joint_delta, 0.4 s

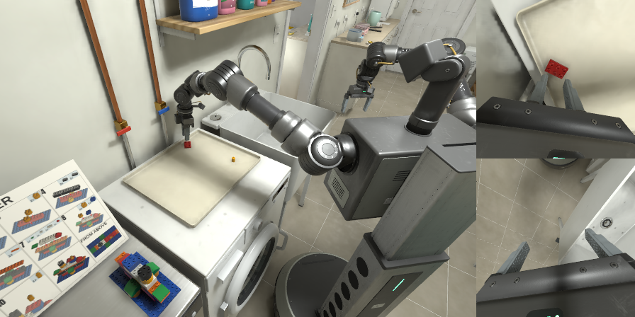R joints 120 16 -117 86 -75 30 156, 576 -173 142, 0 0 -100, 0 100 0, 110. L joints -57 138 3 59 -42 46 -143, 540 672 63, 0 7 -100, -96 -29 -2, 32. Torso joints 647. Base. Camera -460 598 733, 76 -14 -63, -15 -99 3

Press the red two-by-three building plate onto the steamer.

R500501500501500499500500 L496487604525358343814500 B500500500
